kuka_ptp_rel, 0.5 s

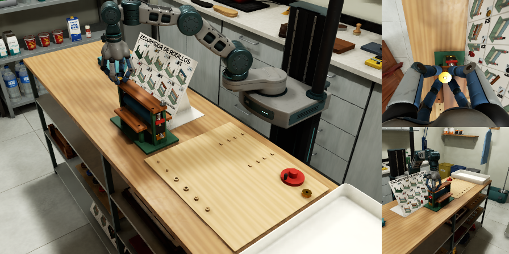R joints 25 -1 42 46 -1 92 -158, 655 -267 198, 0 0 -100, -70 71 0, 27, tips 0 -24 157, 23 0 158, 0 23 157, -23 0 158. Torso joints 590. Base. Camera 1209 986 875, -48 -67 -56, -81 59 0

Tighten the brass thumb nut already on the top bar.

PTP_REL {A1 -3.91, A2 3.90, A3 -0.01, A4 0.14, A5 9.92, A6 -0.31, A7 41.38}
GRIP(8.3)
SET_thumb({thumb_x 0.0, thumb_y 7.6, thumb_z -3.8})
SET_index({index_x -12.3, index_y 0.0, index_z -6.5})
SET_middle({middle_x 0.0, middle_y -12.1, middle_z -6.3})
SET_ring({ring_x 13.5, ring_y 0.0, ring_z -7.5})
